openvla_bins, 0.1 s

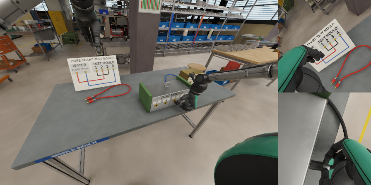R 249 88 600, -74 54 41, 67 59 45, 1, tips 14 35 106, 19 56 109, 6 46 63, -10 43 55, -22 42 51. L -179 -200 407, -4 78 62, 34 59 -73, 96, tips 15 12 123, 21 -106 124, 4 -106 125, -13 -107 122, -28 -104 102. Base. Camera 1313, 4 -78 -62

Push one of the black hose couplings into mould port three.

126 125 130 128 128 128 0 128 128 128 128 128 128 128 128 128 128 128 128 128 128 128 128 128 128 128 128 128 255 128 128 128 128 128 128 128 128 128 128 128 128 128 128 128 128 128 128
